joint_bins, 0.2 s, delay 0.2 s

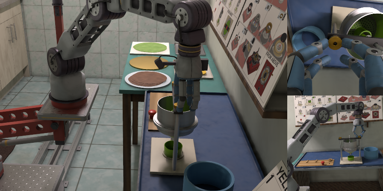R joints 47 43 49 0 88 -144, 783 -511 244, 0 1 -100, -12 99 1, 21, tips 19 -18 146, 18 19 146, -18 17 146, -18 -17 146. Torso joints 305. Camera 695 -1388 675, -3 91 -42, 100 4 2

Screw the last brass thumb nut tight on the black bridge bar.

130 130 124 127 130 217 7 128 129 127 128 127 128 128 128 128 128 128 128 128
